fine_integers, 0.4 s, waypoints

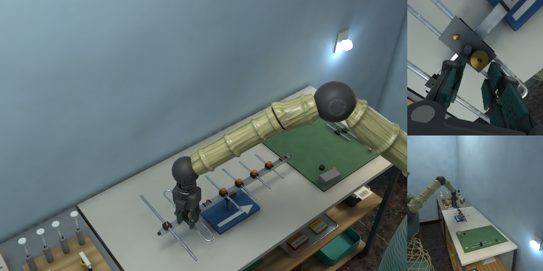R 771 250 951, 0 0 -100, -97 -26 0, 34. Base. Camera 51 966 2231, 50 -55 -67, -74 -67 0
77107,24954,95074,24899,-19112,-22,3430,0,0,0

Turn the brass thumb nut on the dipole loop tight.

75859,23923,95031,30217,-8462,21,3088,1,1,-3
